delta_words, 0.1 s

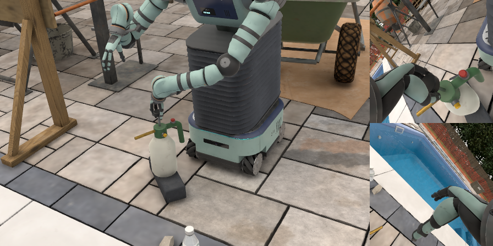R -324 632 1534, 0 100 0, -53 0 -85, 81, tips 13 -10 103, 18 89 104, 3 90 105. L -186 921 1601, 7 100 -5, 59 -8 -80, 23, tips 10 -21 103, 20 -59 104, 3 -53 103. Camera 1301, -4 52 86, 100 8 0

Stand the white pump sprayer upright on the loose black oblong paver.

R right 0t500500500i500500500m500500500 L right 1 down 3 tipaway 0 open 2t500501500i501498500m500499500
